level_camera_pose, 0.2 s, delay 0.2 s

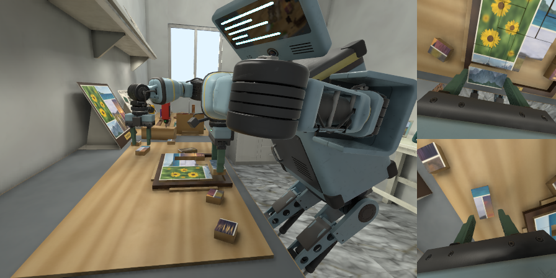R -280 228 791, 0 100 0, 100 0 -2, 51. L 37 224 571, 0 100 -1, -15 1 99, 78. Base. Camera 291, 1 25 97, 100 -4 0
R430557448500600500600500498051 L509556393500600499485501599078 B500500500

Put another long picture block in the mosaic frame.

R429557448500600500600500496051 L510556393500600499486501599070
